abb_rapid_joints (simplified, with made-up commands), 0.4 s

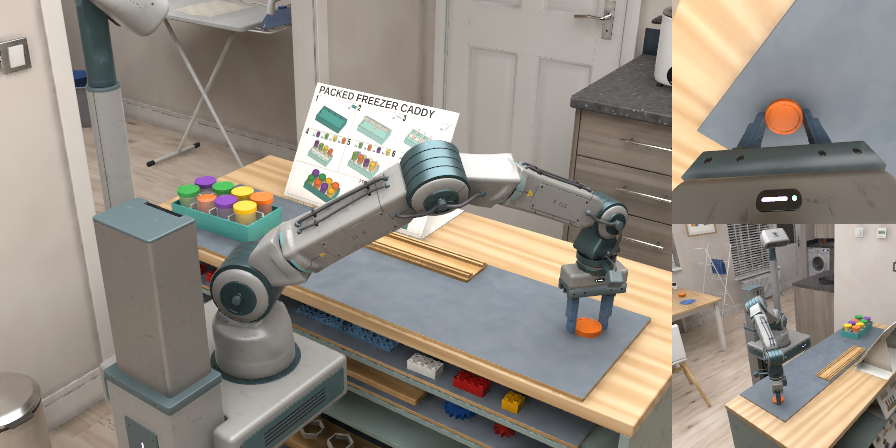R joints 66 51 35 75 -30 64 -77, 489 -446 24, -1 0 -100, -76 65 1, 52. Torso joints 490. Base. Camera -840 -948 910, 69 57 -44, 63 -78 -2
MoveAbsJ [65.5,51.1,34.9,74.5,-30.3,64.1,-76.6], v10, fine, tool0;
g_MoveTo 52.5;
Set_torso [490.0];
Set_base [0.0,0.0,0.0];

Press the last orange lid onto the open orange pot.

MoveAbsJ [65.5,50.1,35.1,74.9,-29.8,64.7,-76.5], v10, fine, tool0;
g_MoveTo 39.8;
Set_base [0.0,-0.1,0.0];
